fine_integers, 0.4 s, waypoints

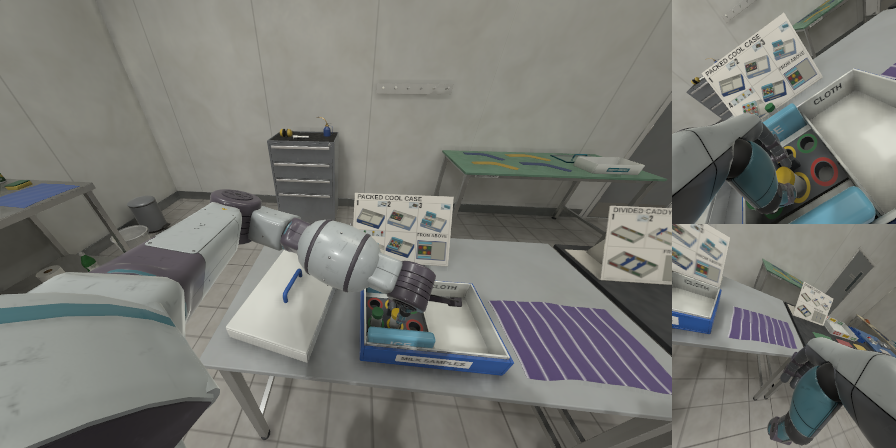R 460 -424 232, 1 0 -100, 100 0 1, 60, tips 22 18 153, 30 98 155, 6 98 155. L 593 169 105, -5 -3 -100, -84 -53 6, 24, tips 21 -32 153, 30 -76 155, 6 -77 154. Base. Head 39 34. Camera 150 56 699, 65 52 -56, 63 -78 0
46020,-42422,23173,22196,22221,103,6019,2173,1772,15345,2972,9844,15486,593,9818,15454,59289,16907,10492,27070,-14891,-396,2429,2100,-3186,15335,2989,-7603,15517,560,-7707,15426,0,0,0,6784,5892

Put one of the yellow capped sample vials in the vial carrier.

46018,-42393,23189,22196,22221,102,5963,2168,1793,15345,2970,9867,15488,588,9853,15448,59299,16910,10475,27072,-14894,-396,2725,2075,-3068,15336,2989,-7703,15517,522,-7863,15461,-18,1,2,6784,5892
